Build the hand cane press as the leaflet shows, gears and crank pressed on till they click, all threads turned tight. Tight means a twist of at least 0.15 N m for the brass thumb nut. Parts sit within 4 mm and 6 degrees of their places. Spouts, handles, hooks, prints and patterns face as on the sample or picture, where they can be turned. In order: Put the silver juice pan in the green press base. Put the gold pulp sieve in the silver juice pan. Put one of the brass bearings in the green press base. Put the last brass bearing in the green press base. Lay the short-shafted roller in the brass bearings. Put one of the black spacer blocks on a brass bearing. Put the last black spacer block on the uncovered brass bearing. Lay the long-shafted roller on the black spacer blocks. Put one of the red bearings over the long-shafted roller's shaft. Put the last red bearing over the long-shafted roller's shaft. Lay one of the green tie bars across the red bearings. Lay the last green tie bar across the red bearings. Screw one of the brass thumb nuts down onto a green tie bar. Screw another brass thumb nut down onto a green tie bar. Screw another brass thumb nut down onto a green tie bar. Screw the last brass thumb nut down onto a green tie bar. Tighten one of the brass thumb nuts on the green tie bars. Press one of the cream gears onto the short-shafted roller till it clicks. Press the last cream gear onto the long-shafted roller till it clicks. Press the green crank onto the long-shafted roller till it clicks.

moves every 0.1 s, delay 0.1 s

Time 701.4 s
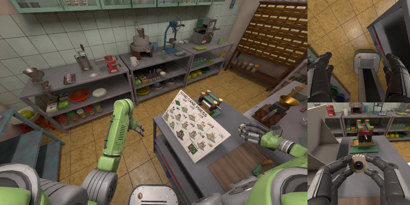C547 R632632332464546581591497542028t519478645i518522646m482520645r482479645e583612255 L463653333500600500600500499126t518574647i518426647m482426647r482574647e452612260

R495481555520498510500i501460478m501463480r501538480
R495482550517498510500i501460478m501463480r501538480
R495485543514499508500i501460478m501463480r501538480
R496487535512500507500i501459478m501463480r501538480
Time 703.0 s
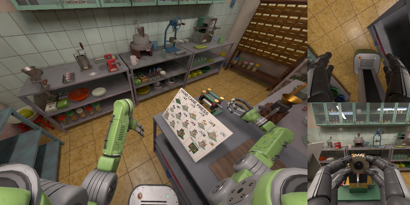C547 R629619369453499588588499547029t519478645i518523646m482521645r482478646e593610272 L463652333500600500600500499126t518574647i518426647m482426647r482574647e452611260

R499520499i502470487m502473488r502527488e500523500 L499521499e500522501
R499514499i502470487m502473488r502527488e501518500 L499516499e500517501
R499507499i502470487m502473488r502527488
Ri502470487m502473488r502527488
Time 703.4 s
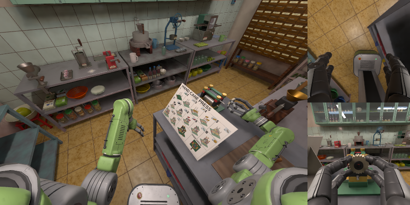C547 R629618369453499588588499547029t519478645i518523646m482521645r482478646e593611272 L463652332500600500600500499126t518574647i518426647m482426647r482574647e452611260

Ri502470487m502473488r502527488
Ri502470487m503473488r503527488
R499499499i503470487m503473488r503527488
R499498499i503470487m503473488r503527488
R499495499i503470487m503473488r503527488
R498492499i503470487m503473488r503527488
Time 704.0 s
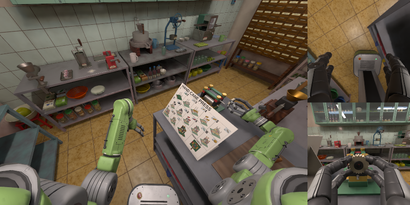C547 R629619369453499588588499547029t519478645i518523646m482521645r482478646e593612272 L463652333500600500600500499126t518574647i518426647m482426647r482574647e452612260

R497492499i503470487m503473488r503527488
R496494500i503470487m503473488r503527488
R497506500i503470487m503473488r503527488
R498517500i503470487m503473488r503527488
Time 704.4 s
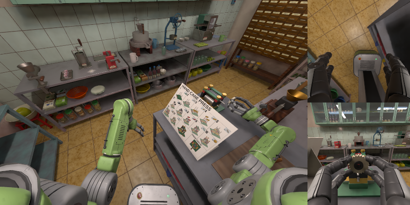C547 R628616369453499588588499547029t519478645i518523646m482521645r482478646e593612272 L463652333500600500600500499126t518574647i518426647m482426647r482574647e452612260

R499518499i503470487m503473488r503527488
R499511499i503470487m503473488r503527488 L500500499
R499505499i503470487m503473488r503527488
Ri503470487m503473488r503527488
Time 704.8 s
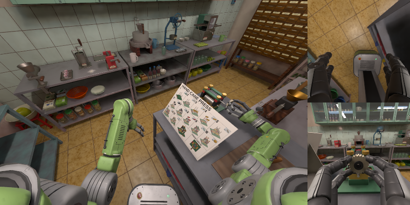C547 R628623369453499588588499547029t519478645i518523646m482521645r482478646e593613272 L463652333500600500600500499126t518574647i518426647m482426647r482574647e452612260

Ri503470487m503473488r503527488
Ri503470487m503473488r503527488
Ri503470487m503473488r503527488
Ri503470487m503473488r503527488
Ri503470487m503473488r503527488
Rt498520492i503470487m503473488r503527488
Ri503470487m503473488r503527488
Ri503470487m503473488r503527488
